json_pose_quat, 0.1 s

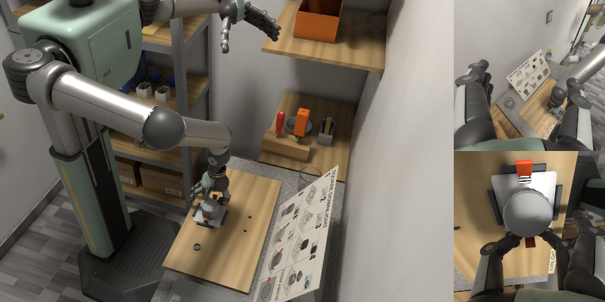R 446 -9 45, -7 0 -100, -99 -10 7, 9, tips 0 -15 144, 23 78 145, 0 12 146, -23 88 141. L 494 131 601, 69 -60 -41, -70 -69 -16, 126, tips 0 76 145, 23 -74 147, 0 -74 147, -23 -74 147. Camera 799 -782 1085, -27 68 -69, 92 39 2
{"right": {"position": [0.446, -0.009, 0.045], "rotation": [0.022, 0.740, -0.671, -0.027], "gripper": 0.009, "thumb": [0.000, -0.015, 0.144], "index": [0.023, 0.078, 0.145], "middle": [0.000, 0.012, 0.146], "ring": [-0.023, 0.088, 0.141]}, "left": {"position": [0.494, 0.131, 0.601], "rotation": [0.146, 0.757, -0.364, 0.523], "gripper": 0.126, "thumb": [0.000, 0.076, 0.145], "index": [0.023, -0.074, 0.147], "middle": [0.000, -0.074, 0.147], "ring": [-0.023, -0.074, 0.147]}}

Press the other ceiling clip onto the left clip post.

{"right": {"gripper": 0.000, "thumb": [0.000, 0.007, 0.132], "middle": [0.000, -0.023, 0.125], "ring": [-0.023, 0.089, 0.140]}, "left": {"position": [0.493, 0.132, 0.601], "rotation": [0.145, 0.757, -0.364, 0.523]}}
